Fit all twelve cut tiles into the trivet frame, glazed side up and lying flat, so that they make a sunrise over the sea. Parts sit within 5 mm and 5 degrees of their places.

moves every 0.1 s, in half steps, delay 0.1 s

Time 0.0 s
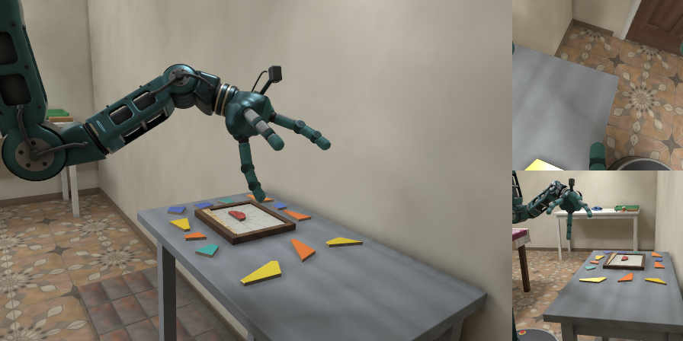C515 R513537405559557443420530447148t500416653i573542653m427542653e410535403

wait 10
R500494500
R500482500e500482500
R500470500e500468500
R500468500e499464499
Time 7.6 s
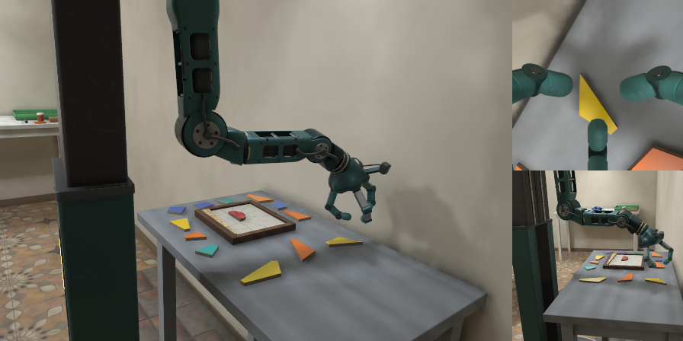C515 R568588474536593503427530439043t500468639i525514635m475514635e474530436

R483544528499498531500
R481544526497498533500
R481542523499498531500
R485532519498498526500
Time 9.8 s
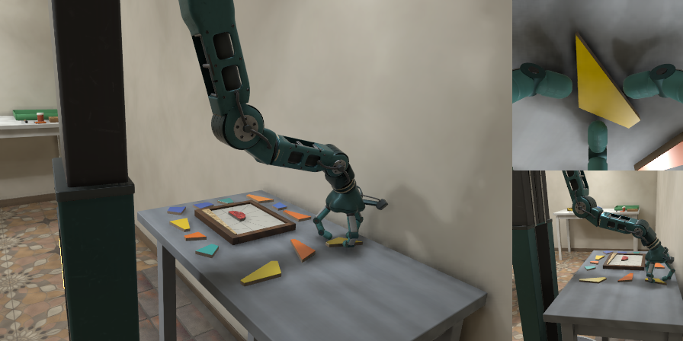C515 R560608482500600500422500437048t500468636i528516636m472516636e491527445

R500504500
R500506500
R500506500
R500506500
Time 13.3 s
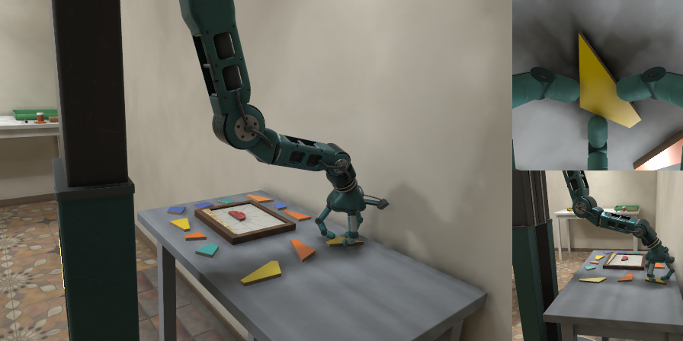C515 R561607482500600500423500437035t500475635i523513637m478513636e491528444

R473448527511474464500i496498498
R462434536513468453500
R449430540513464450500i495497497
R441432547509462451500i494497497m505498498
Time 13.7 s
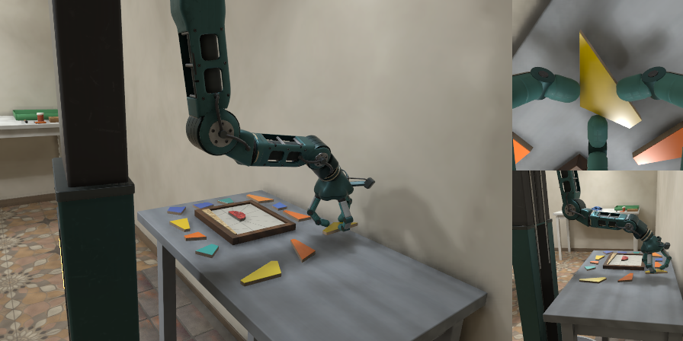C515 R556597488523597509437522425035t500475636i523513637m478513636e476530438

R432440554508462456500
R423450560505460462500
R414462565503458470500
R407474569501458482500m505498497
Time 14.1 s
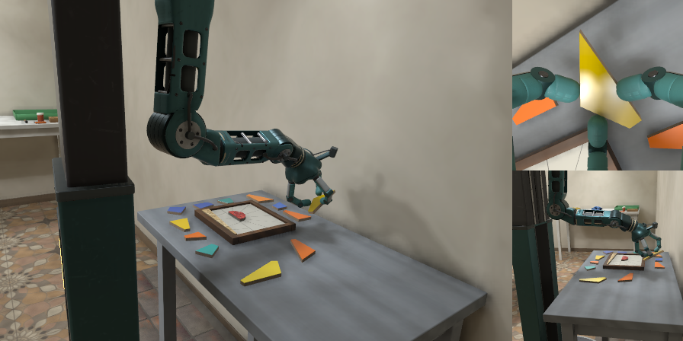C515 R543584499548584524470541414035t500475636i523513637m478513637e462529427

R404490569498460496500
R403502571496462510500
R404516569490466523500m505498498
R407528566483472533500m505498498
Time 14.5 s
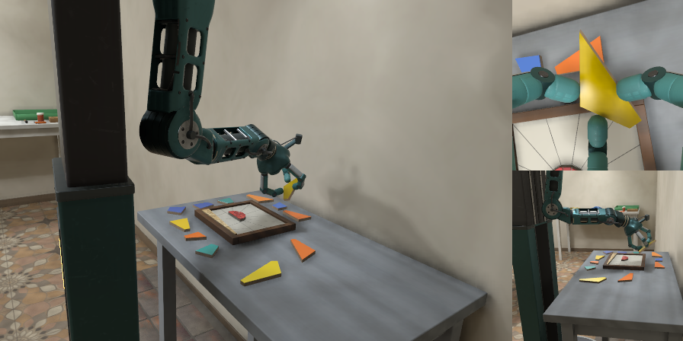C515 R524581513544582536498541409035t500475636i523513637m478513636e462529422

R408540559475478539500m505498498
R410548554469482540500m505498498
R414556549462486536500m505498498
R421558542457490529500m505498497
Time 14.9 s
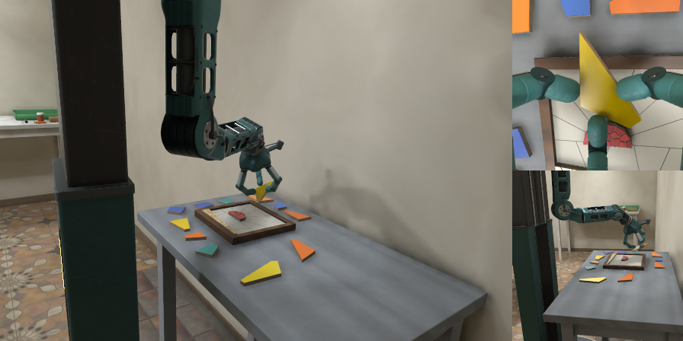C515 R504588525517595527505527404035t500475636i523513637m478513637e470530432

R436548531463492520500m505498497
R454536520472494513500m505498497
R476520508m505498497
Rm505499498
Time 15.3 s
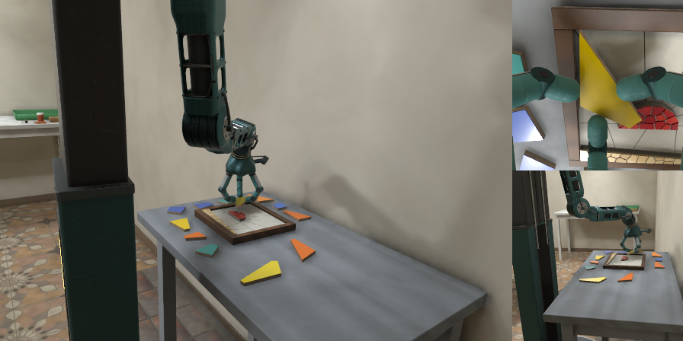C515 R490599531501600502509502400035t500475636i523513637m478513637e475529450

R500500497500500500500i495497497m504499498
R500498500m504499498
Rm504499498
Rt500500501m504499498
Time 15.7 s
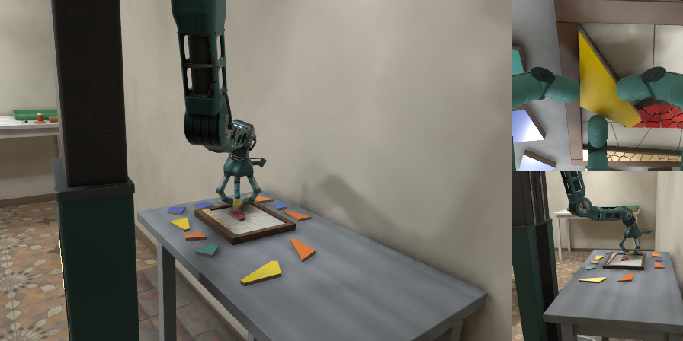C515 R489600531500600500509500400035t500475636i523513637m478513637e475529451

R500504500501498501500m504499498
R500506500503494503500m504499498
R500508497t500501499m503500498
R501508499m503500498
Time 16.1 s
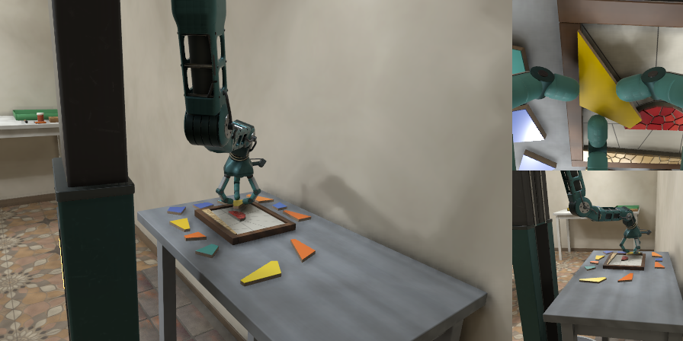C515 R489601531500600501511501401035t500474637i523513636m478513636e475529451

R500512500m503500498
R500514500m503500498
R499510501m503500499
Rm503500499
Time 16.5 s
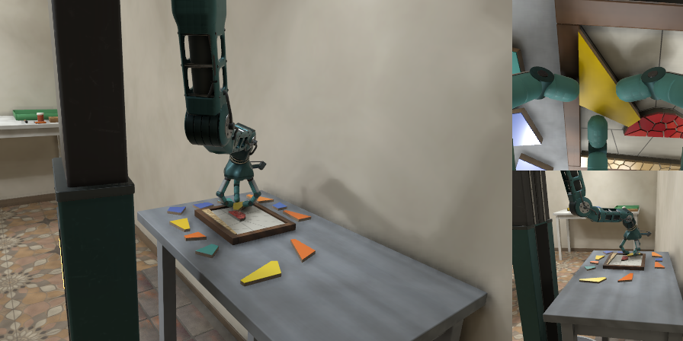C515 R489603531499600501512501401035t500474636i523513636m478513636e475529451

Rm503500499
Ri495497497m504499499
Rm503500499
Rm503500499
R499500499m504500499
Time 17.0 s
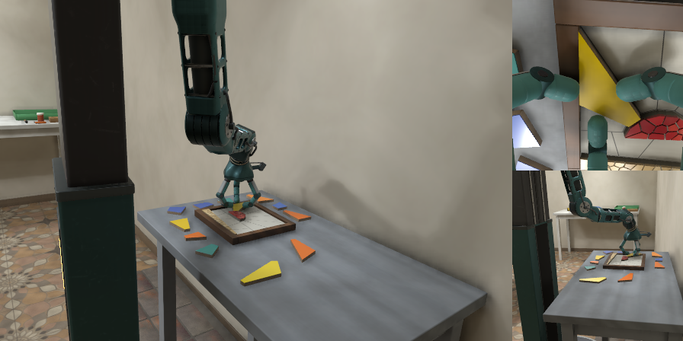C515 R489603531499600501512501401035t500474636i523513636m478513636e475529451

R497500497m504499498
R497500497500498500500m503500499
Rm503500499
Ri496497498m503500499
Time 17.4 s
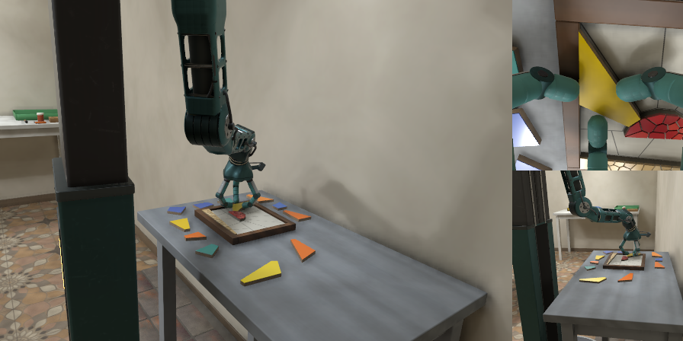C515 R488603531499600501513501401035t500474636i523513636m478513636e475529451

Rm503500499
Ri495497497m503500499
Ri498498499m502500500
Rt500499500i499500500m501500500
Ri501501500m499501500
Rt500498500i502501500m498501500
Rt500497500i503502500m497502500
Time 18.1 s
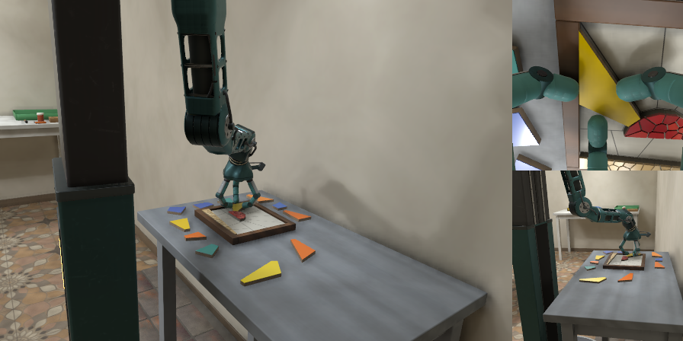C515 R488603531499600501513501401036t500473636i523513636m478513637e475529451

hold
hold
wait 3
R500496500t500497500i502501500m497502500
R499490501500498497500
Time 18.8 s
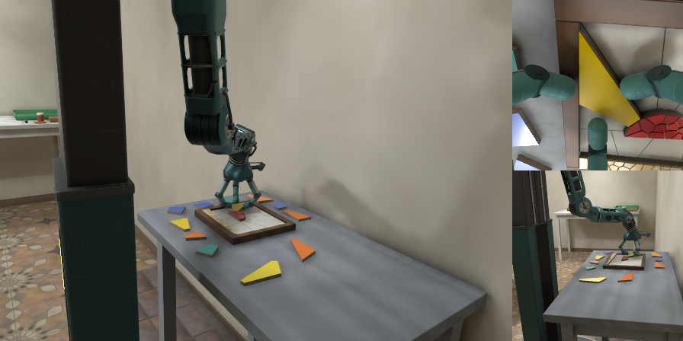C515 R488603531499600501513501401042t500471636i526515637m475515637e475529451

R497474519504486493500i502501500
R490464540508472491500
R482470570508458494500
R473492586504450498500
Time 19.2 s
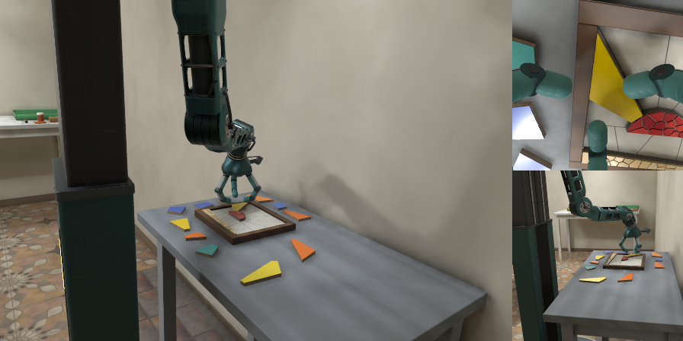C515 R488599535503600504522503403048t500468636i528516637m472516637e475528452

R471516582497452503500
R469532564490458505500
R472532542490468505500
R478524524493478502500
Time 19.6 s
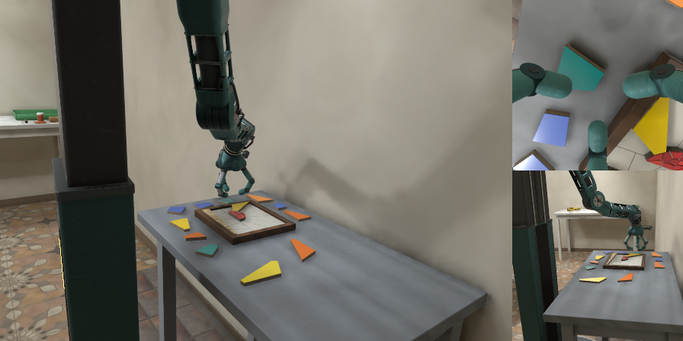C515 R482601551501600503553502415048t500468636i528516637m472516637e479521473

R489514506497488500500
hold
hold
R500500500
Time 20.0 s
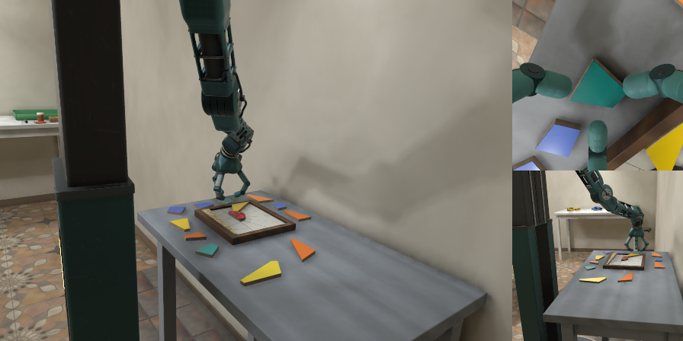C515 R479604554500600500562500421048t500468636i528516637m472516637e479516482

hold
hold
R500508500
R501516499499498501500
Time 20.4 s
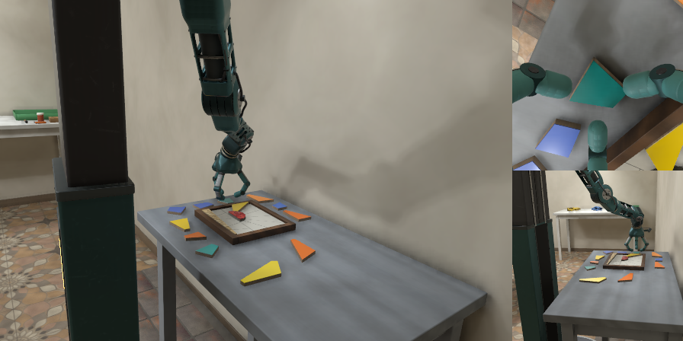C515 R479604554500600500562500421048t500468636i528516637m472516637e479516482

R503518500
R501516501500500500500
R500510500
hold
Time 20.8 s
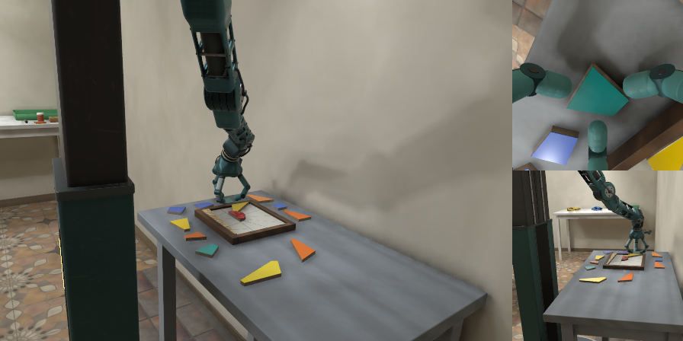C515 R479607554500600500562500422048t500468636i528516637m472516637e480513486

hold
hold
Rt500505500i496497500m505497500
Rt500511500i491495500m510494500
